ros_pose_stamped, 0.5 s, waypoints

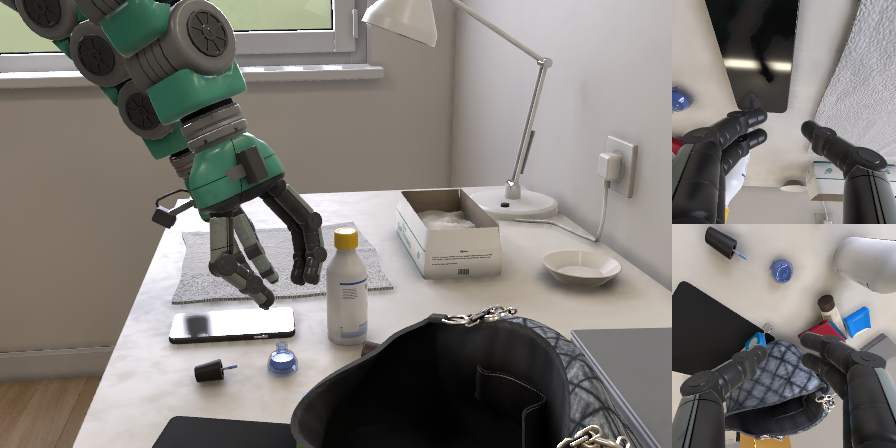R 639 -439 127, 28 -28 -92, 94 27 21, 32, tips 0 -25 145, 12 24 146, -12 25 147. L 683 -248 67, 40 -14 -90, 34 94 0, 33, tips 0 26 146, 12 -24 147, -12 -25 147. Camera 407 -1041 390, 41 86 -30, 90 -44 -2
right_pose: {position: {x: 0.6387, y: -0.4387, z: 0.1268}, orientation: {x: 0.604, y: 0.771, z: -0.023, w: 0.200}}
right_gripper: {position: 0.0324}
right_thumb: {thumb_x: 0.0000, thumb_y: -0.0251, thumb_z: 0.1452}
right_index: {index_x: 0.0115, index_y: 0.0239, index_z: 0.1461}
right_middle: {middle_x: -0.0115, middle_y: 0.0249, middle_z: 0.1466}
left_pose: {position: {x: 0.6825, y: -0.2485, z: 0.0666}, orientation: {x: 0.166, y: 0.961, z: -0.037, w: 0.216}}
left_gripper: {position: 0.0333}
left_thumb: {thumb_x: 0.0000, thumb_y: 0.0259, thumb_z: 0.1457}
left_index: {index_x: 0.0115, index_y: -0.0245, index_z: 0.1467}
left_middle: {middle_x: -0.0115, middle_y: -0.0245, middle_z: 0.1466}

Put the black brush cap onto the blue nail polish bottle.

right_pose: {position: {x: 0.6370, y: -0.4484, z: 0.1363}, orientation: {x: 0.316, y: 0.937, z: -0.067, w: 0.130}}
right_gripper: {position: 0.0319}
right_thumb: {thumb_x: 0.0000, thumb_y: -0.0252, thumb_z: 0.1459}
right_middle: {middle_x: -0.0115, middle_y: 0.0245, middle_z: 0.1466}
left_pose: {position: {x: 0.5997, y: -0.3430, z: 0.0671}, orientation: {x: 0.167, y: 0.962, z: -0.038, w: 0.214}}
left_gripper: {position: 0.0332}
left_thumb: {thumb_x: 0.0000, thumb_y: 0.0258, thumb_z: 0.1460}
left_index: {index_x: 0.0115, index_y: -0.0242, index_z: 0.1462}
left_middle: {middle_x: -0.0115, middle_y: -0.0242, middle_z: 0.1471}
